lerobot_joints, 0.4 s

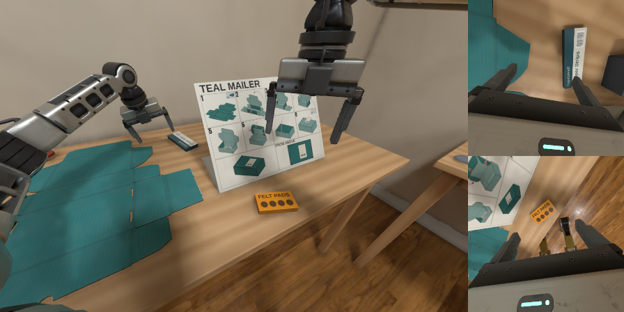R joints 123 9 -96 75 -58 98 -113, 427 4 987, 0 0 -100, 0 -100 0, 110. L joints 76 65 -53 74 75 -95 51, 517 485 858, 27 1 -96, 70 -69 19, 110. Torso joints 230. Base. Head 20 35. Camera 123 30 1121, 77 28 -57, 34 -94 0
{"right_j1.pos": 123.3, "right_j2.pos": 9.1, "right_j3.pos": -95.8, "right_j4.pos": 75.3, "right_j5.pos": -58.1, "right_j6.pos": 98.0, "right_j7.pos": -113.2, "right_grip.pos": 100, "left_j1.pos": 75.8, "left_j2.pos": 65.1, "left_j3.pos": -53.5, "left_j4.pos": 74.2, "left_j5.pos": 75.0, "left_j6.pos": -95.2, "left_j7.pos": 51.2, "left_grip.pos": 100, "t1.pos": 230.3, "forward.pos": 0.0, "left.pos": 0.0, "turn_left.pos": 0.0, "pan.pos": 20.1, "tilt.pos": 34.8}

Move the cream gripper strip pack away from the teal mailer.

{"right_j1.pos": 123.1, "right_j2.pos": 9.2, "right_j3.pos": -95.9, "right_j4.pos": 75.6, "right_j5.pos": -58.2, "right_j6.pos": 97.8, "right_j7.pos": -113.1, "right_grip.pos": 100, "left_j1.pos": 87.4, "left_j2.pos": 51.7, "left_j3.pos": -62.4, "left_j4.pos": 64.7, "left_j5.pos": 62.9, "left_j6.pos": -104.9, "left_j7.pos": 65.7, "left_grip.pos": 100, "t1.pos": 232.1, "forward.pos": -0.1, "left.pos": 0.0, "turn_left.pos": 0.0, "pan.pos": 20.1, "tilt.pos": 34.8}
